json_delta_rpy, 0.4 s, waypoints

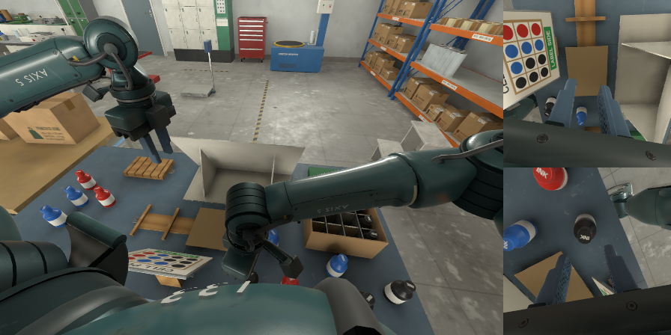R 244 99 155, 0 1 -100, -100 1 0, 42. L 330 347 325, 1 0 -100, 100 0 1, 27. Base. Head 23 43. Camera 106 32 586, 68 28 -68, 39 -92 0

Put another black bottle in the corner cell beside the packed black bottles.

{"right": {"position": {"x": 2.0, "y": -3.6, "z": -65.4}, "rotation": {"roll": 0.3, "pitch": 0.2, "yaw": 0.0}}, "left": {"position": {"x": 0.1, "y": 0.5, "z": -0.4}, "rotation": {"roll": 0.2, "pitch": 0.2, "yaw": 0.0}}, "base": {"forward": -0.1, "left": 0.0, "turn_left": 0.0}}
